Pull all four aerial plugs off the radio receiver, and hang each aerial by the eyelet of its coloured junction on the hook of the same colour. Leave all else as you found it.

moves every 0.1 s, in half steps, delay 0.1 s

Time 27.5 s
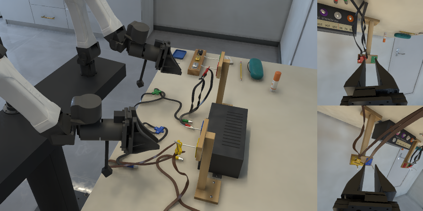C539 R503649394598512516482516597027 L522650485596526493501521598027

R505550581487468530500 L461538537502490533500
R502552583487468530500 L462538536502490533500
R501556585486468531500 L463540531502490533500
R499556586487466533500 L462548533502488535500
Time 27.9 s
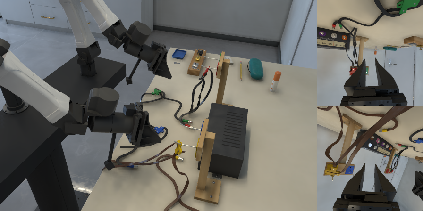C539 R504657409589532533460518590027 L513661493587549501490516598027

R499550583487466533500 L462554536500488537497
R499548581487468530500 L463556537502490538500
R501548582487468530500 L463560537502490538500
R498548582487468530500 L476566533503492531500
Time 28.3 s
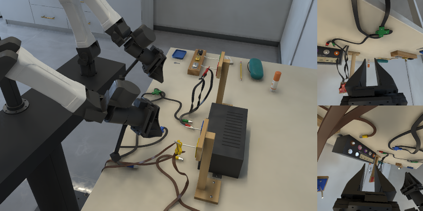C539 R504665423573551546440514579027 L506672500573568509480509597024

R496550583487468530500 L493568527503494523500
R495554582487468530500 L502546516
R496560581490470530500 L506518506499500504500
R500568576492474526500
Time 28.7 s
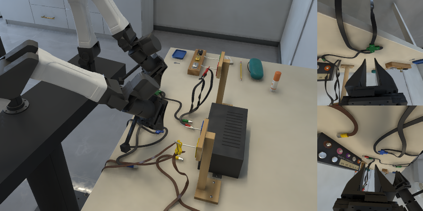C539 R504672436555565553426508566027 L504681504565575512476505597024

R505570566492480520500
R500556545494486514500
hold
hold
